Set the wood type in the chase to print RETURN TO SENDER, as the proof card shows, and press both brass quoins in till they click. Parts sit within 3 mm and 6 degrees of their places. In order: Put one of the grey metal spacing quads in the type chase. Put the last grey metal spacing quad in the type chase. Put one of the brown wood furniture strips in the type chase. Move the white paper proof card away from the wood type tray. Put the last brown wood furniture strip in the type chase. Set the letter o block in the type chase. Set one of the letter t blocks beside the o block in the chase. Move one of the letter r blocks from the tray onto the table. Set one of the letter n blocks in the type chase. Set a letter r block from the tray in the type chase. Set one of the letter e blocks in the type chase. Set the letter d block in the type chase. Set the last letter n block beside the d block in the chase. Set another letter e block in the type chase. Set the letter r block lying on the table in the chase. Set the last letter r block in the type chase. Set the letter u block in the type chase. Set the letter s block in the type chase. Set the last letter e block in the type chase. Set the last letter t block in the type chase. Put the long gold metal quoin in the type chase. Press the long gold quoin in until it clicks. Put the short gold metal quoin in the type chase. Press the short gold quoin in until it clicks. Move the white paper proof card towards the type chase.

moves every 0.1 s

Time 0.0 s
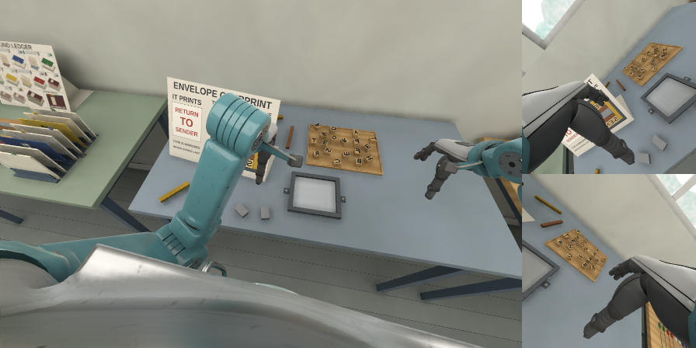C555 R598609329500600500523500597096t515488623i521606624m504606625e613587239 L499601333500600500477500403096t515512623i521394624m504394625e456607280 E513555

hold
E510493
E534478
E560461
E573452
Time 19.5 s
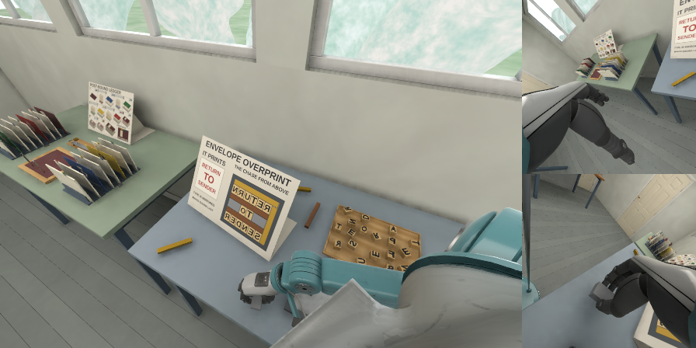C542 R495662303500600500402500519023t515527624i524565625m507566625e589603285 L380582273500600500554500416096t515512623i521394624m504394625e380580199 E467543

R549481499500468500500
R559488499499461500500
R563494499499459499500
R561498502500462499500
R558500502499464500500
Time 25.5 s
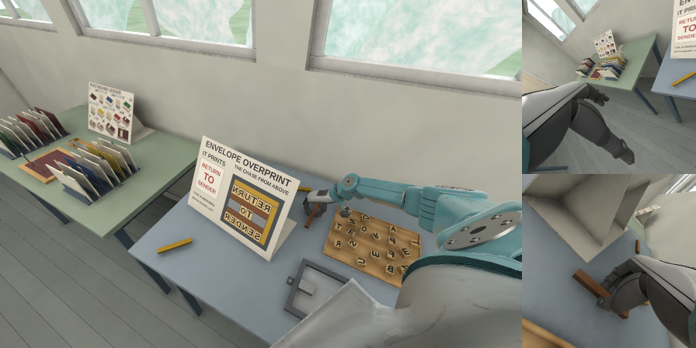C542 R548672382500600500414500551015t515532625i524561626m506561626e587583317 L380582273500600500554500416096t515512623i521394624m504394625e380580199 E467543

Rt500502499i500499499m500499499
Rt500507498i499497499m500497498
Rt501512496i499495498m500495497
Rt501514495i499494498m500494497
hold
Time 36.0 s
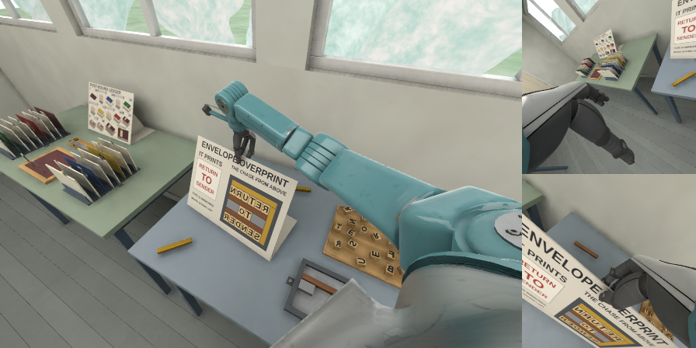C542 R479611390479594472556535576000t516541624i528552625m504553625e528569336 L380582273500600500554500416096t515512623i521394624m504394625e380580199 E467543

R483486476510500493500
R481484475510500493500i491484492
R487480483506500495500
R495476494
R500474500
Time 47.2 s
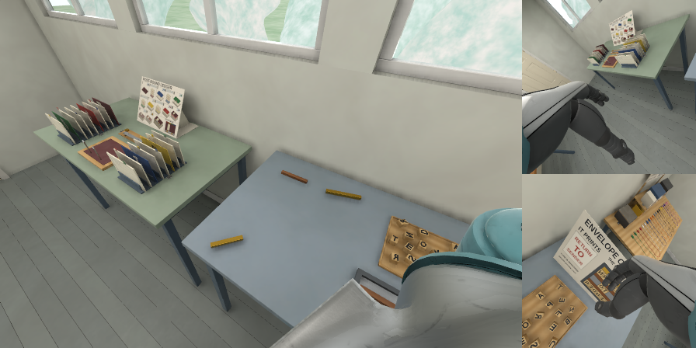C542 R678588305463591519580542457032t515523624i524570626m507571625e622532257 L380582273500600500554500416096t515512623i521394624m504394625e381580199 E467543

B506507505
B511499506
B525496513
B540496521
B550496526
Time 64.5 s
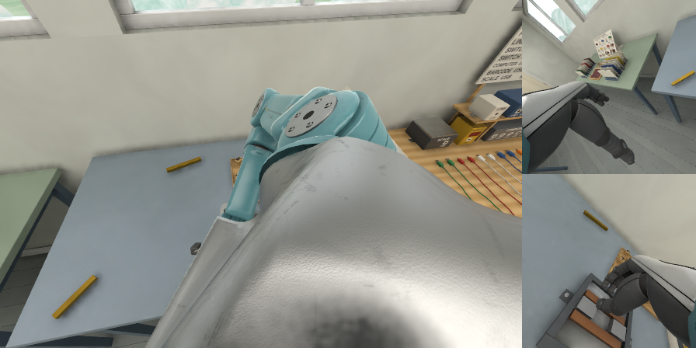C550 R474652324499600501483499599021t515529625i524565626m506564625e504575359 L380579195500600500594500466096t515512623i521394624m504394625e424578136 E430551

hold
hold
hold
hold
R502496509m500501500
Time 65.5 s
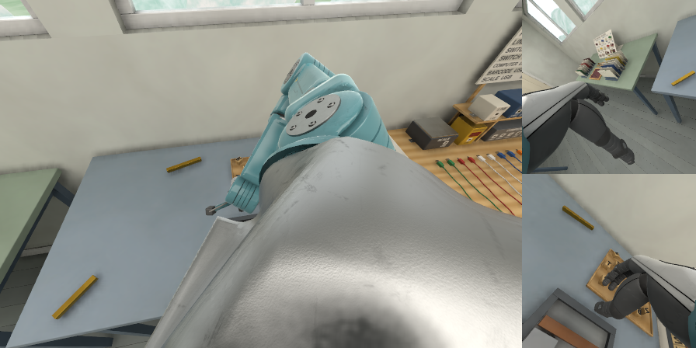C551 R480649345500600500486500599035t515522625i524572626m506572625e522560365 L380579195500600500594500466096t515512623i521394624m504394625e425578136 E430551

R519502565500502500500
R519503565500503500500
R519505565500503500500
R519507564500502500500
R518510560500502500500
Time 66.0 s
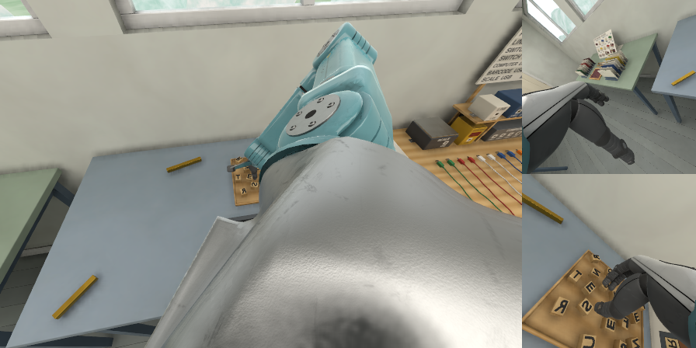C550 R491652383500600500490500600035t515522625i524572626m506572625e537547364 L380579195500600500594500466096t515512623i521394624m504394625e425578136 E430551

R516512554500502500500
R511512539
R506511523
R503507510
R501502503501501500500
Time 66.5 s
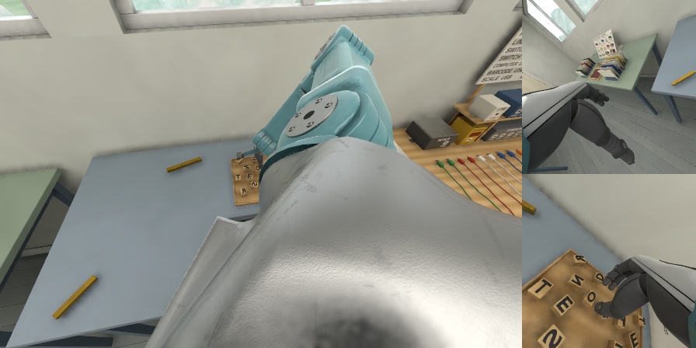C551 R495657397500600500492500600035t515522624i524572626m506572625e536548365 L380579195500600500594500466096t515512623i521394624m504394625e425578136 E430551

R500500500
hold
hold
R497512499500503500500
R494523498500505500500
R494524499500504500500e480517502
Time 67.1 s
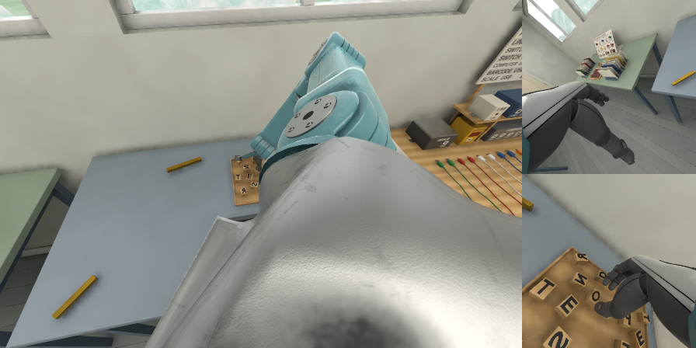C550 R494661397500600500496500600035t515522625i524572626m506572625e532552365 L380579195500600500594500466096t515512623i521394624m504394625e425578136 E430551

R497518500t500504500i500496500m500498500e485512501
R498509500t500506500i500494500m500495500e490505501
R500504499t500506500i500494500e497502500
Rt500505500i500493500m500495500e499500500
R500500500t500500499i500498500m500495500
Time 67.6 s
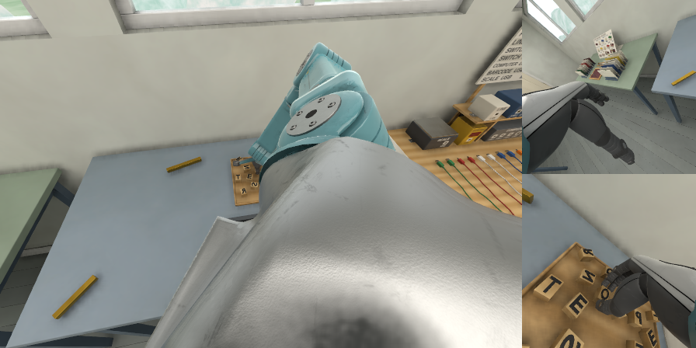C550 R493666397500600500498500600026t515526625i524567626m506568625e528555365 L380579195500600500594500466096t515512623i521394624m504394625e425578136 E430551

Rt500504499i499497499m500499500
Rt501510498i499496499m500498499
Rt501515497i499494498m500497498
Ri499493498m500495498
Rt501514497i499491498m500493498
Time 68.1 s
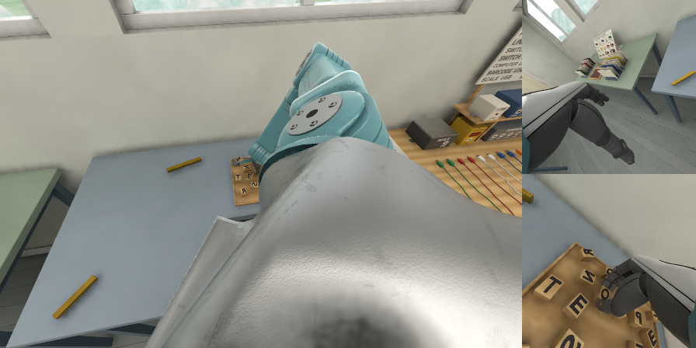C550 R493666397500600500498500600023t515528624i524566626m507567625e528555365 L380579195500600500594500466096t515512623i521394624m504394625e425578136 E430551

R500498500
R500494500t502514496
R500488500m499494498
R500482500
R498480491
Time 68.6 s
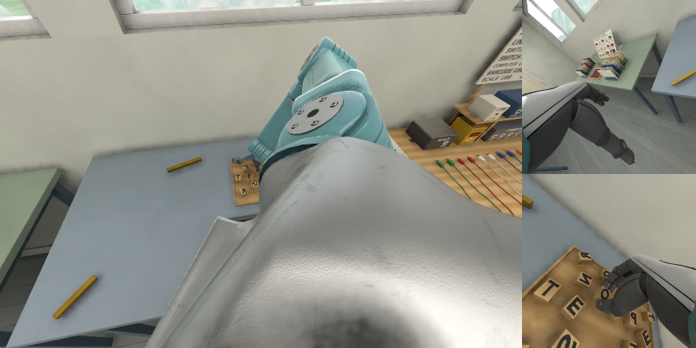C551 R493662397500600500498500600023t515528624i524565626m506567625e531552365 L380579195500600500594500466096t515512623i521394624m504394625e425578136 E430551

R497481475500499500500
R495484458500497500500
R493487447500496500500
R492492441500496500500
R492495439499497500500
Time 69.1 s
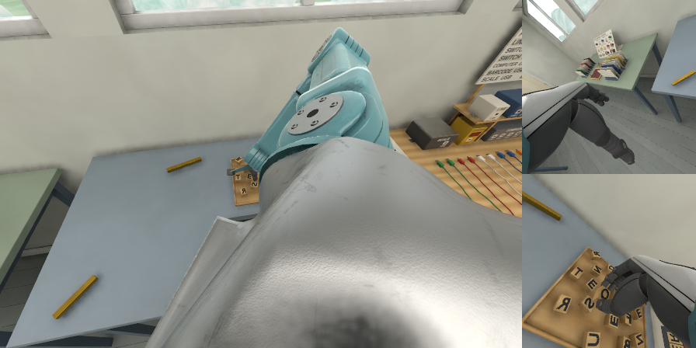C550 R490654378500600501493499600023t515528624i524565626m506567625e535549365 L380579195500600500594500466096t515512623i521394624m504394625e425578136 E430551

R492497438499497500500
R492499438500496500500
R492501438500496500500e469527500
R493502438499496500500
R492504441499496500500
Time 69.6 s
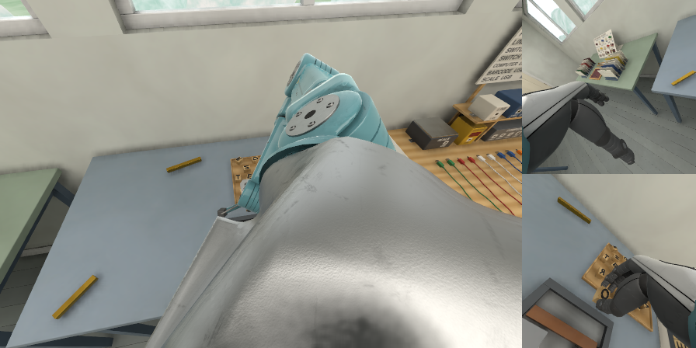C550 R486653343499600500486500599023t515528624i524565626m506567625e522562365 L380579195500600500594500466096t515512623i521394624m504394625e425578136 E430551

R493507445500497499500
R494508456500498499500
R497509471e479524487
R499508486499499500500e488512493
R500505495
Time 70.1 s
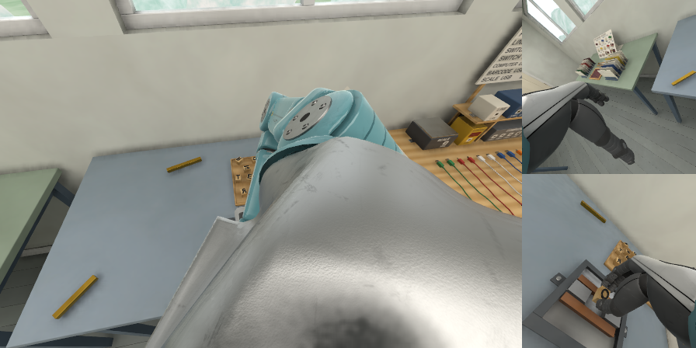C550 R484657323500600500483500598023t515528624i524565626m506567625e509577358 L380579195500600500594500466096t515512623i521394624m504394625e425578136 E430551

hold
hold
hold
R500507500e503504497
R500514501e506508495
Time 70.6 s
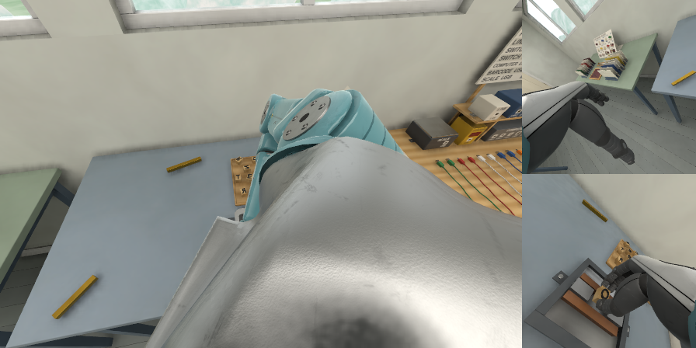C550 R484659323500600500482500598023t515528624i524565626m506567625e509578358 L380579195500600500594500466096t515512623i521394624m504394625e425578136 E430551

R501517500e504509495
R500514500
R498509499
R497504500t501510497i499494498m500496498
R497502500t500503499i500498499m500498499
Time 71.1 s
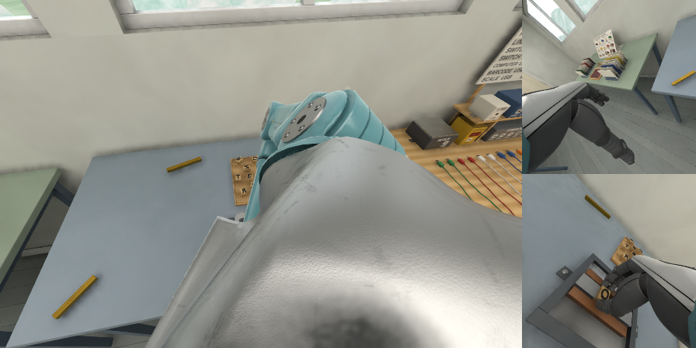C550 R483664323500600500482500598023t515527624i524565626m506567625e509581356 L380579195500600500594500466096t515512623i521394624m504394625e425578136 E430551

Rt500499500i500501500m500501500
Ri500502500m500502500
Rt500499500i500503500m500503500
Rt500498500i500503500m500503500
R500500500t500496500i500506500m500504500
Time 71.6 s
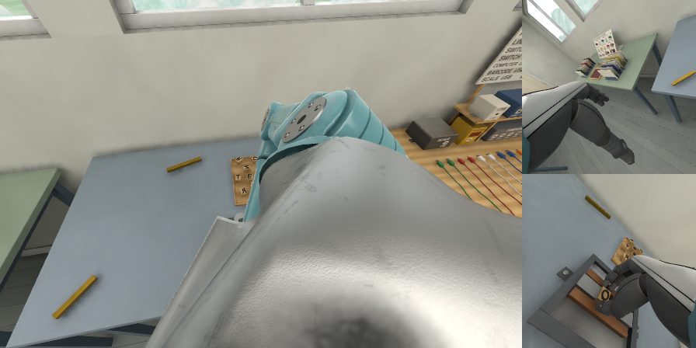C550 R483664323500600500482500598029t514524624i524568626m506570625e509581356 L380579195500600500594500466096t515512623i521394624m504394625e425578136 E430551

Ri500506500m500501500
Rt501499500
R500498500i500501500
R500495500i500498500
R500490500
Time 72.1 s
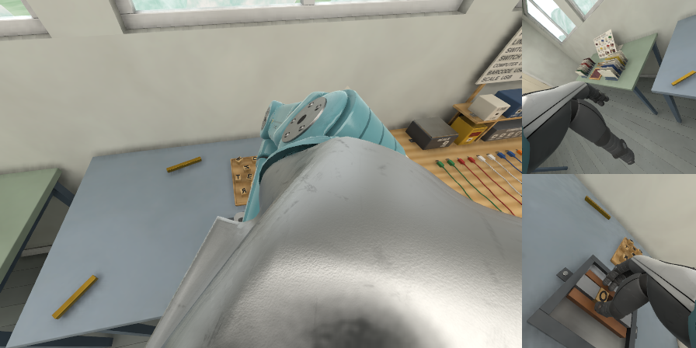C550 R483663323500600500482500598033t515523624i524572626m506570625e509581356 L380579195500600500594500466096t515512623i521394624m504394625e425578136 E430551

R500484500
R499481510t500499500i500501500m500502500
R497481526500501500500
R495484543
R494488555500502500500
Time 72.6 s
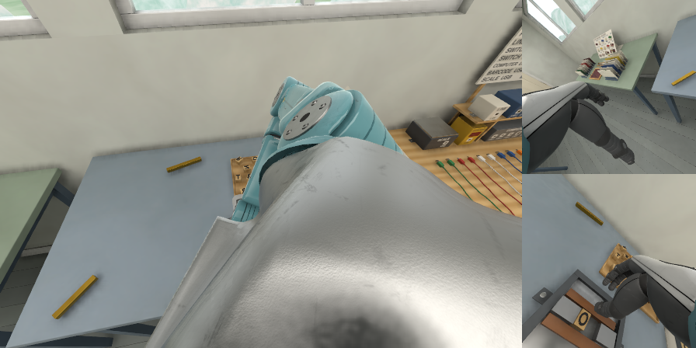C550 R481654335500600499483501599035t515522624i524572626m506572625e516570362 L380579195500600500594500466096t515512623i521394624m504394625e425578136 E430551

R494492561500502500500
R493494563500502500500
R493497563501502501500
R494500563501502501500
R494503560500502500500
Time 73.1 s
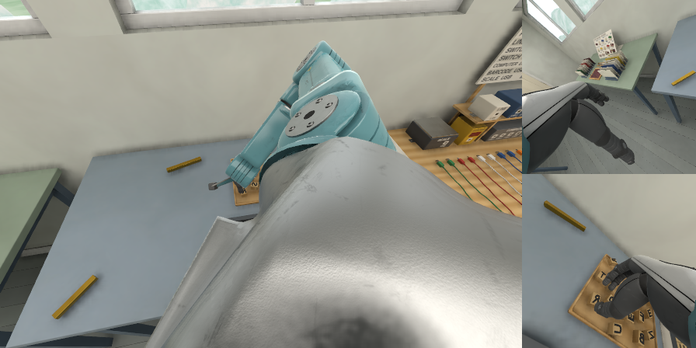C550 R478652365500600500487500599035t515522624i524572626m506572625e528555365 L380579195500600500594500466096t515512623i521394624m504394625e425578136 E430551

R494505556500502500500
R495508545e495498501
R497509530501501500500
R498508515
hold
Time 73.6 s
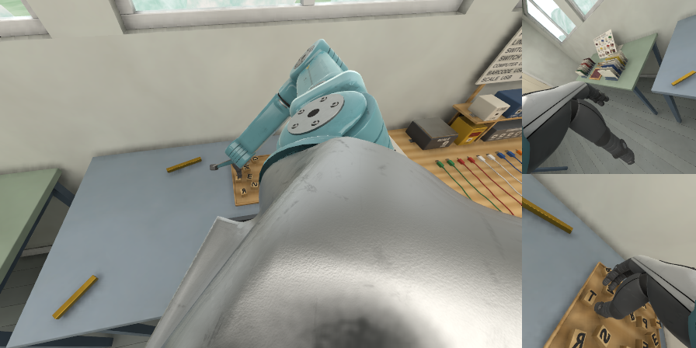C551 R476657386500600500489500599035t515522624i524572626m506572625e527554366 L380579195500600500594500466096t515512623i521394624m504394625e425578136 E430551

hold
hold
hold
R496512500
R493523499
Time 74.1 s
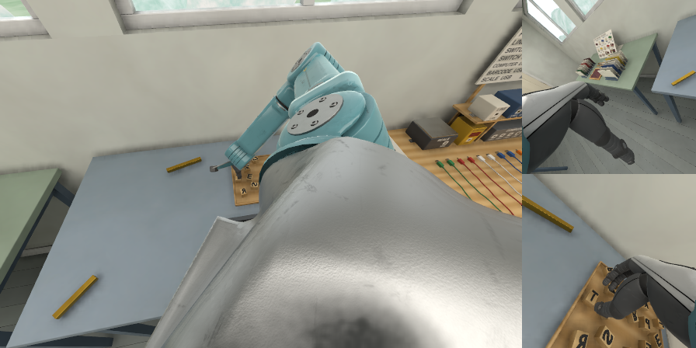C550 R475658386500600500489500599035t515522624i524572626m506572625e525556366 L380579195500600500594500466096t515512623i521394624m504394625e425578136 E430551

R494524499
R497518500t500503500i500496500m500498500
R499509500t500505500i500494500m500496500
R499503499t500505500i500494500m500496500
Rt500505500i500494500m500496500
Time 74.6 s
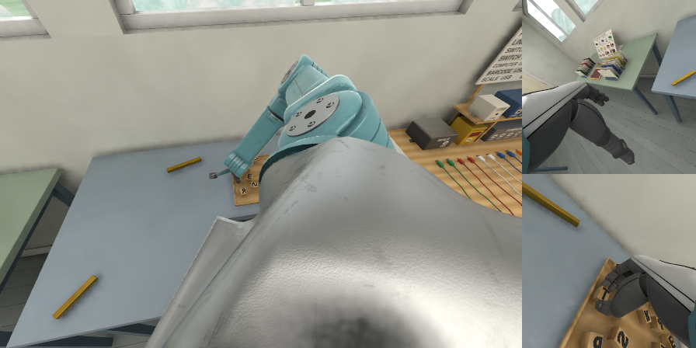C550 R473666385500600500489500599027t515526625i524567626m506569625e520561365 L380579195500600500594500466096t515512623i521394624m504394625e425578136 E430551

Rt500504500m500496500
Rt500499499i500499499m500496500
Rt500503499i499496499m500499500
Rt501509498i499494499m500499499
Rt501515497i499493498m500497498
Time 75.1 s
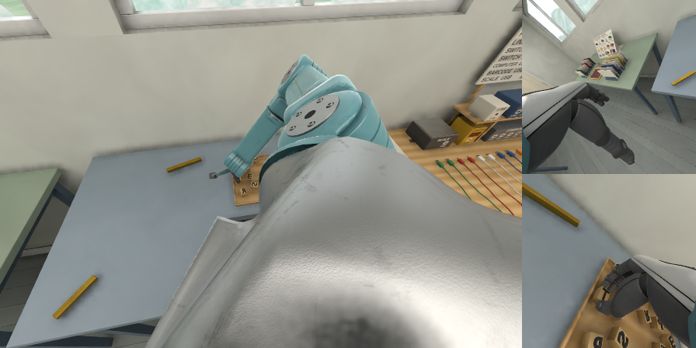C550 R473666385500600500489500599024t515526624i524565626m506567625e520561365 L380579195500600500594500466096t515512623i521394624m504394625e425578136 E430551

Rt502515496i499492498m500495498
R500498500
R500494500
R500488500t502513497
R500482500
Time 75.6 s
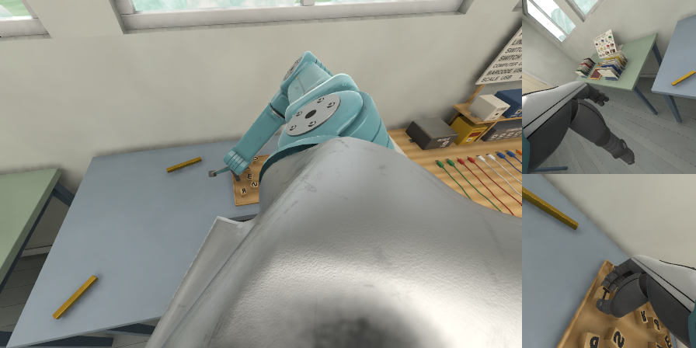C551 R473663385500600500489500599023t515528624i524565626m506567625e522559365 L380579195500600500594500466096t515512623i521394624m504394625e425578136 E430551

R502479491
R506479475500499500500
R511483458
R514488446500498500500
R515492440
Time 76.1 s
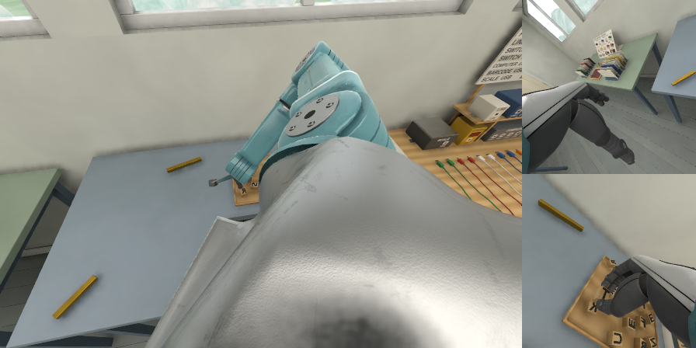C550 R478654367500600501487499599023t515528624i524565626m506567625e527555366 L380579195500600500594500466096t515512623i521394624m504394625e425578136 E430551

R516495438499498500500e493511498
R516499438499498500500e486517498
R515501438500498500500
R515504440500498500500
R514507443499498500500
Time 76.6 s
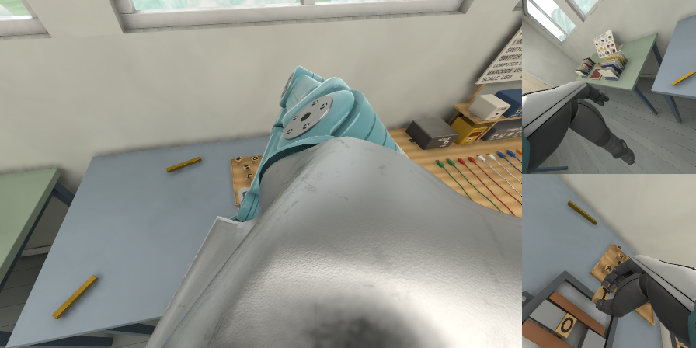C550 R486653335499600501484499599023t515528624i524565626m506567625e521565364 L380579195500600500594500466096t515512623i521394624m504394625e425578136 E430551

R511509454
R507510471500499499500
R504509486
R502505495
R501501498499500500500
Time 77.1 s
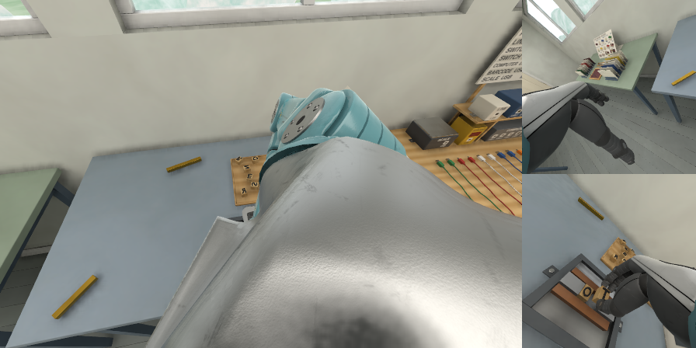C551 R489657324500600500482500598023t515528624i524565626m506567625e515577358 L380579195500600500594500466096t515512623i521394624m504394625e425578136 E430551

R500500500
hold
R499501501
R500507501500501500500e495502498
R500514501
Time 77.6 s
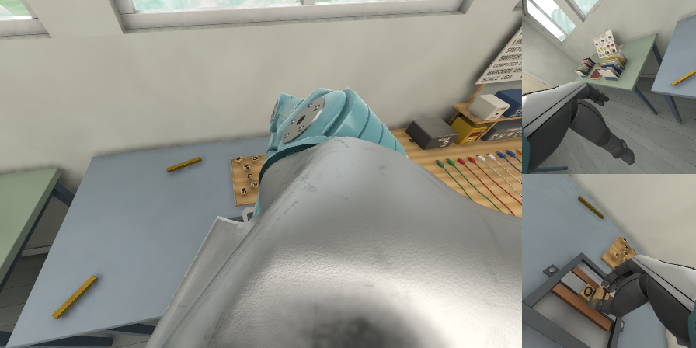C550 R489658324500600500483500599023t515528624i524565626m506567625e514577358 L380579195500600500594500466096t515512623i521394624m504394625e425578136 E430551

R500516501
R500514500
R499509500
R498505500t501510498i499493498m500496499
R498502500t500503499i500498499m500499499
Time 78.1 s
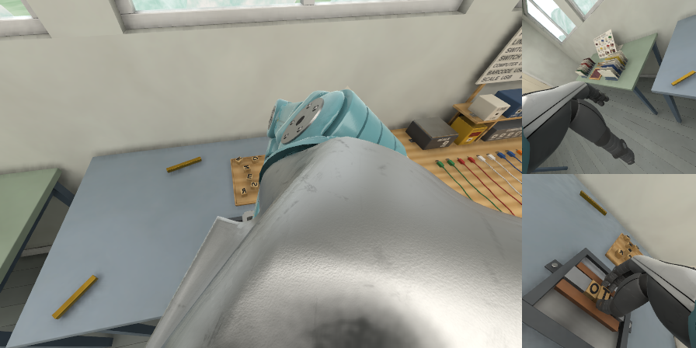C550 R488664324500600500483500599024t515527624i524565626m507567625e513580357 L380579195500600500594500466096t515512623i521394624m504394625e425578136 E430551

R498501500t500499500i500501500m500501500
Rt500499500i500502500m500502500
Rt500499500i500503500m500502500
Rt500498500i500503500m500503500
R500500500t501497500i500504500m500503500
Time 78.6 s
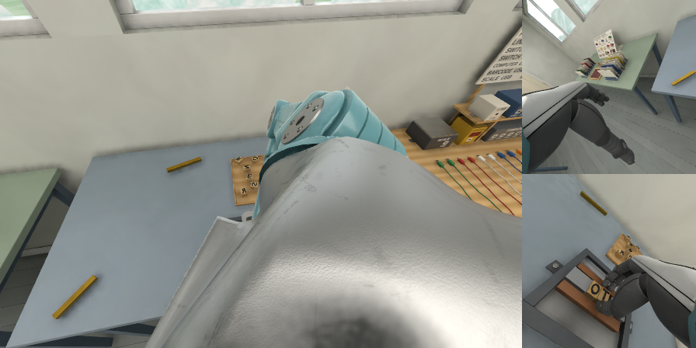C550 R488665324500600500483500599028t514525624i524567626m507569625e513580357 L380579195500600500594500466096t515512623i521394624m504394625e425578136 E430551

Rt501497500i500504500m500501500
R500498500
R500495500t500499500i500502500
R500490500t500501500
R500484500i500499500
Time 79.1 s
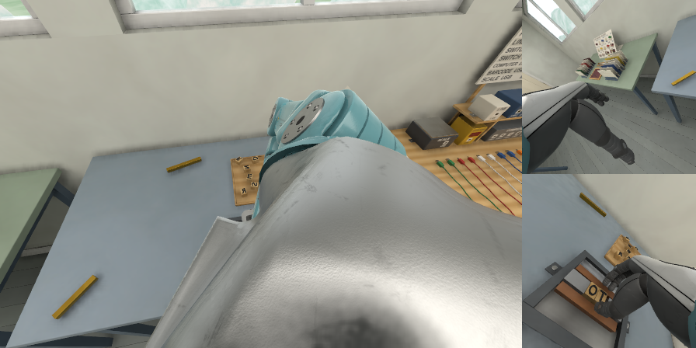C550 R488662324500600500483500599034t515522624i524572626m507570625e513579357 L380579195500600500594500466096t515512623i521394624m504394625e425578136 E430551

R499480509500499500500t500499500i500501500m500502501
R497479523500497500500
R495482538500496500500i500501500m500502500
R493487550500494500500
R492493557500493500500
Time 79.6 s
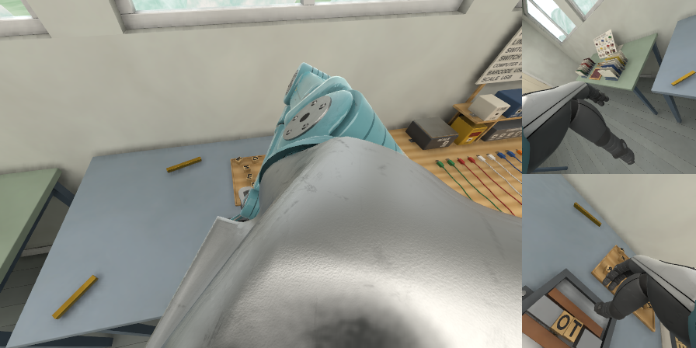C551 R485653342500600500476500597036t515521624i524572626m507572625e523564364 L380579195500600500594500466096t515512623i521394624m504394625e425578136 E430551

R493497560500493500500
R493501557500493501500
R493505552500494501500
R495508540500495500500
R497510525501497500500
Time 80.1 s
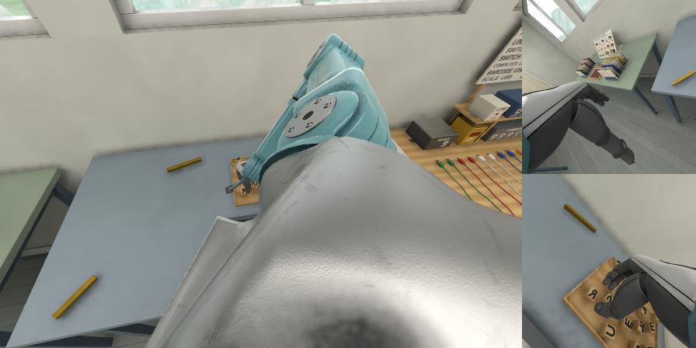C551 R482654366500600499466501594036t515521624i524572626m507573625e533551365 L380579195500600500594500466096t515512623i521394624m504394625e425578136 E430551

R498508512
R499505504
hold
R500500500
hold
R500502500
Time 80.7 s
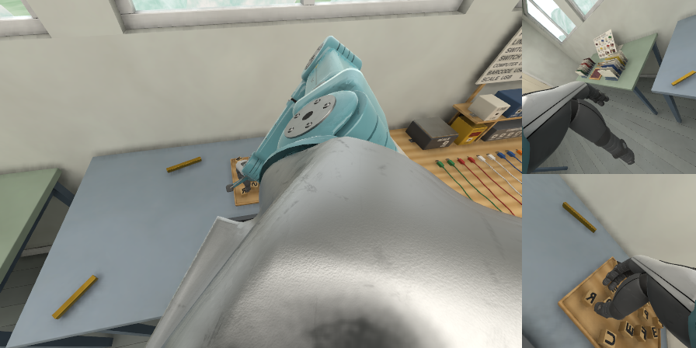C550 R482657369500600500465500594036t515521624i524572626m507573625e532552365 L380579195500600500594500466096t515512623i521394624m504394625e425578136 E430551

R497512499
R494521497e482514501
R494523497
R496518499t500503500i500496500m500498500
R499510499t500505500i500494500m500496500
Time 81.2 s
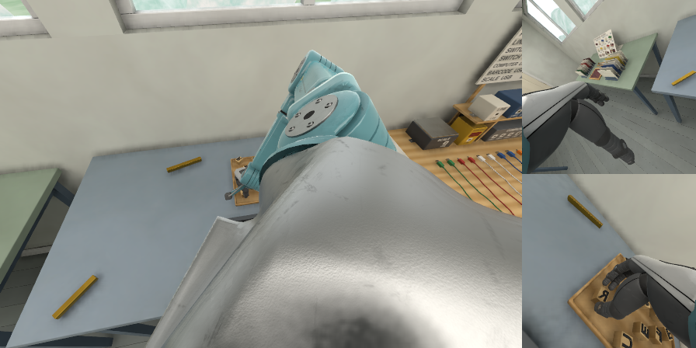C551 R480666368500600500465500594033t515523624i524570626m507572625e526558365 L380579195500600500594500466096t515512623i521394624m504394625e425578136 E430551

Rt500505500i500494500m500496500
Rt500505500i500494500m500496500
Rt500504500i500494500m500496500
Rt500499500i500499500m500496501
Rt500502499i499497499m499500500
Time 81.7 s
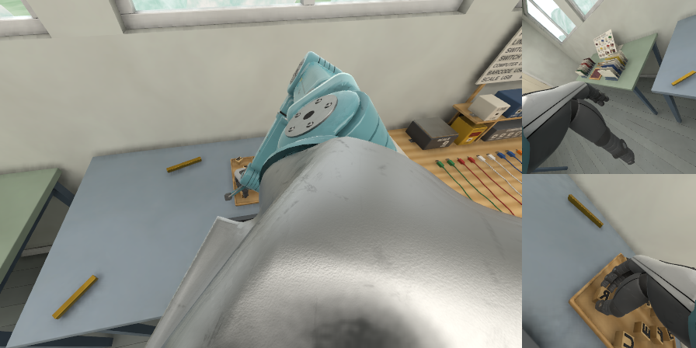C550 R480666368500600500465500594026t515525625i524565626m507566626e525559365 L380579195500600500594500466096t515512623i521394624m504394625e425578136 E430551

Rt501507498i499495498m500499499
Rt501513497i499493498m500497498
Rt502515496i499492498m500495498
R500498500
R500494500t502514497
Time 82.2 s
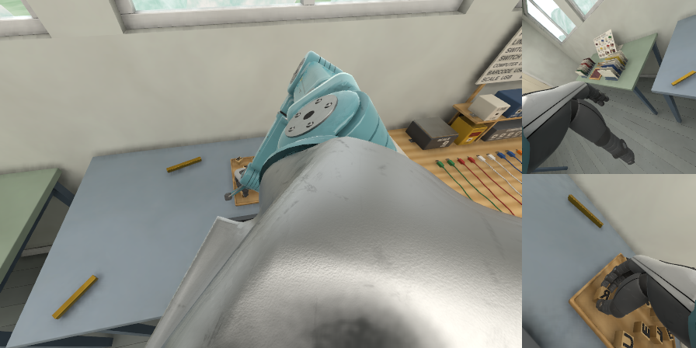C551 R480666368500600500465500594023t515527624i524565626m506566625e525559365 L380579195500600500594500466096t515512623i521394624m504394625e425578136 E430551

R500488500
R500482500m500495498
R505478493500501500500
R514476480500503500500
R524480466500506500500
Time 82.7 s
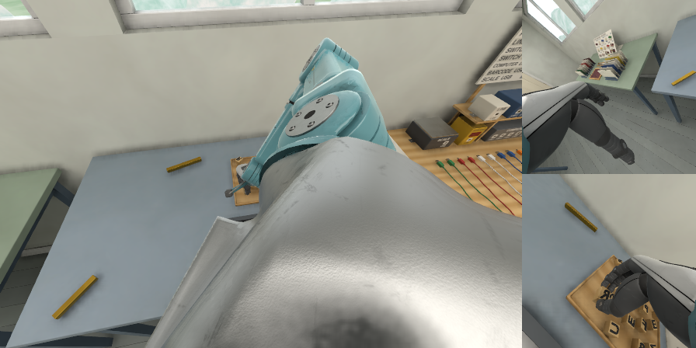C551 R484655363500600501468499595023t515527624i524565626m507566625e531553365 L380579195500600500594500466096t515512623i521394624m504394625e425578136 E430551

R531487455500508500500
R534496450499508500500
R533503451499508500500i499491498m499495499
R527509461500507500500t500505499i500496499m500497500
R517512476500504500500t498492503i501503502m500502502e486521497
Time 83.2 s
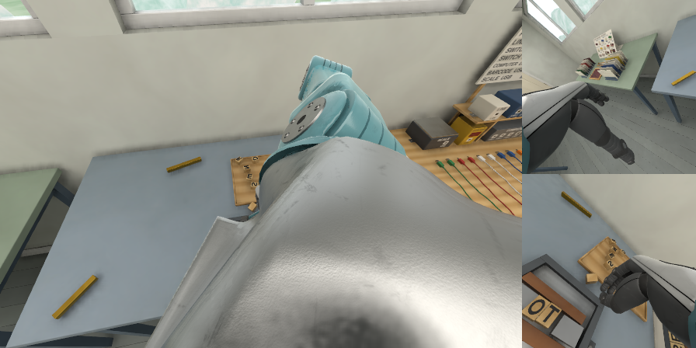C550 R498654342499600500480500598003t517541621i523556624m506561623e530560364 L380579195500600500594500466096t515512623i521394624m504394625e425578136 E430551

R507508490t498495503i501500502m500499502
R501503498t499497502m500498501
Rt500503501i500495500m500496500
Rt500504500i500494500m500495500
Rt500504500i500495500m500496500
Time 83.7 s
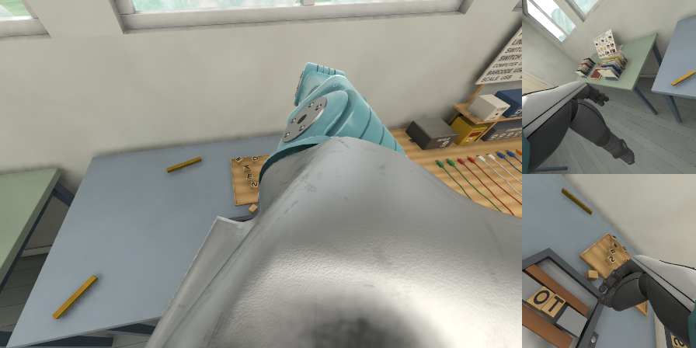C550 R500657339499600500481500598003t515538624i524554626m506558625e528562364 L380579195500600500594500466096t515512623i521394624m504394625e425578136 E430551

Rt500501500i500499500m500499500
R499492501500499500500t500492500i500511500m500506500
R499481504500497501500t500486500i499512499m500512500
R495467514500490502500t500484500i500516500m500515500
R491456527499481503500i500513500
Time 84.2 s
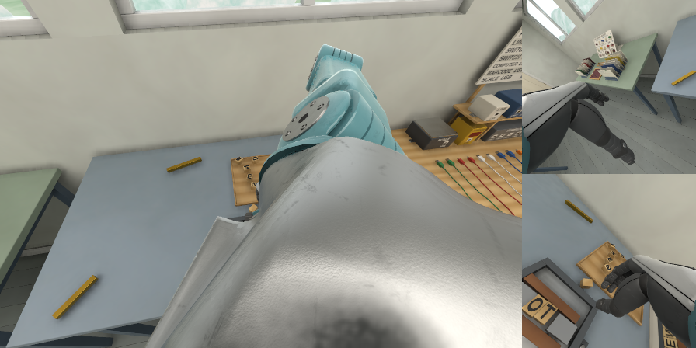C551 R498647343498600500472500596027t515525624i524566625m506569625e534555364 L380579195500600500594500466096t515512623i521394624m504394625e425578136 E430551

R486456538498473504500
R484461544497467505500
R482467548496464506500
R482472551496464505500
R482477552495464505500
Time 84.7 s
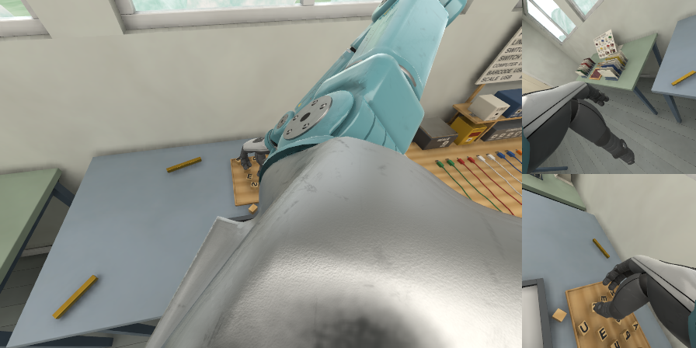C550 R489629367493599490422500563036t515522624i524572626m506573625e556525355 L380579195500600500594500466096t515512623i521394624m504394625e425578136 E430551

R480480552493462505500
R479482551492460504500
R481485544492462503500
R484490535491465502500
R487493528491467501500
